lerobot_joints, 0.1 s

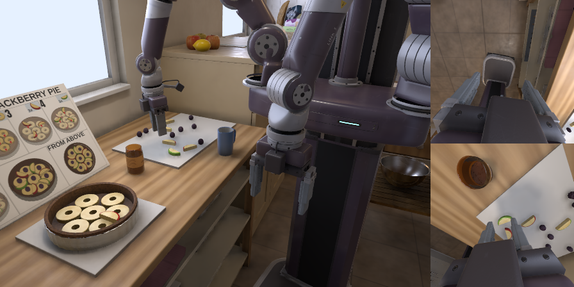R joints 67 34 25 104 -9 21 -36, 184 -509 115, -7 3 -100, -37 -93 0, 38. L joints -33 21 38 99 0 22 32, 350 2 143, 0 0 -100, 0 -100 0, 94. Torso joints 779. Base. Camera 849 201 502, -74 -53 -42, -59 81 0
{"right_j1.pos": 66.8, "right_j2.pos": 33.5, "right_j3.pos": 25.2, "right_j4.pos": 104.2, "right_j5.pos": -9.0, "right_j6.pos": 20.5, "right_j7.pos": -36.4, "right_grip.pos": 40, "left_j1.pos": -32.6, "left_j2.pos": 20.6, "left_j3.pos": 37.9, "left_j4.pos": 99.3, "left_j5.pos": 0.3, "left_j6.pos": 22.1, "left_j7.pos": 32.3, "left_grip.pos": 100, "t1.pos": 778.9, "forward.pos": 0.0, "left.pos": 0.0, "turn_left.pos": 0.0}

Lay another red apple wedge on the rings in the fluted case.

{"right_j1.pos": 75.1, "right_j2.pos": 35.5, "right_j3.pos": 25.3, "right_j4.pos": 101.8, "right_j5.pos": -6.8, "right_j6.pos": 20.2, "right_j7.pos": -31.2, "right_grip.pos": 40, "left_j1.pos": -32.6, "left_j2.pos": 20.6, "left_j3.pos": 37.9, "left_j4.pos": 99.3, "left_j5.pos": 0.1, "left_j6.pos": 22.1, "left_j7.pos": 32.5, "left_grip.pos": 100, "t1.pos": 778.9, "forward.pos": 0.0, "left.pos": -0.1, "turn_left.pos": 0.0}
